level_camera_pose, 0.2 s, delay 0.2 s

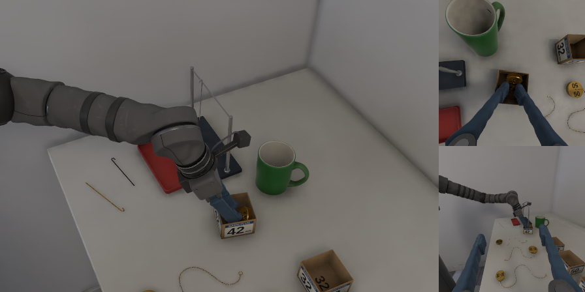R 83 611 202, -35 11 93, 93 -11 36, 124. L 53 794 592, 42 91 3, 20 -6 -98, 15. Camera 838, 3 72 70, 100 -4 0
R521653300465511593593489536124 L513699398542591503520494402015

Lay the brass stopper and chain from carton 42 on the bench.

L514704398542591504520494402015
